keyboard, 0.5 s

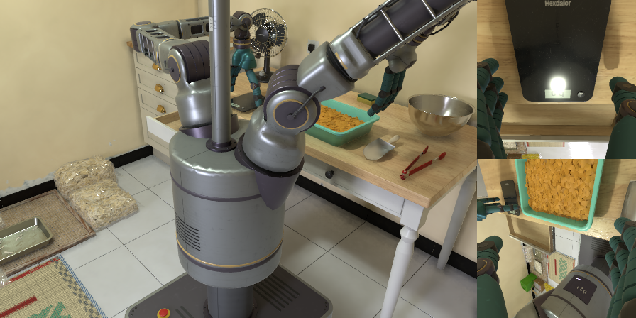R 439 442 1356, -39 78 49, 52 63 -59, 202, tips 0 -120 231, 37 117 234, 0 117 234, -37 117 234. L 18 662 1814, 0 100 1, 67 1 -74, 202, tips 0 119 232, 37 -117 235, 0 -116 235, -37 -116 235. Camera 1491, 0 49 87, 100 0 0

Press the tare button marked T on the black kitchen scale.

L> a39 r4 w6 i1 j2
